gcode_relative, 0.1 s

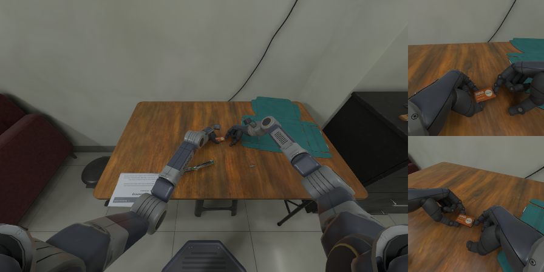R 636 -137 17, -24 55 -80, 96 28 -10, 27, tips 15 18 125, 15 75 125, 6 43 74, -10 40 66, -21 39 60. L 648 -69 14, 12 -58 -81, -98 -19 0, 14, tips 16 -25 125, 15 -66 126, 7 -43 74, -10 -40 66, -21 -39 59. Base. Head 0 48. Camera 112 -1 641, 67 0 -75, 0 -100 0

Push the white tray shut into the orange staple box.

T1 G91 G1 X0.0 Y0.0 Z0.0 A0.0 B0.0 C0.0 S27.3
T2 G91 G1 X0.0 Y0.0 Z0.0 A0.0 B0.0 C0.0 S0.0
T2 M100 (thumb) 1.0 -5.1 -1.0
T2 M100 (index) 0.9 4.2 -1.0
T2 M100 (middle) 0.0 0.2 -2.7
T2 M100 (ring) 0.2 -0.2 -2.2
T2 M100 (little) 1.0 0.0 -2.0
